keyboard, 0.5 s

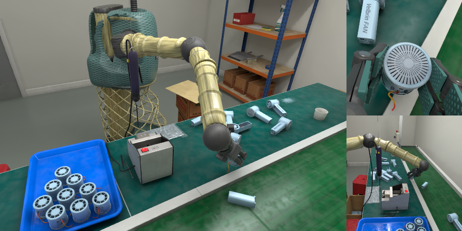R 253 582 665, 48 73 48, 71 0 -70, 52. Camera 672, 1 52 85, 100 -2 0

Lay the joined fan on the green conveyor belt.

> a37 r10 w36 k4 e16 j11 x8
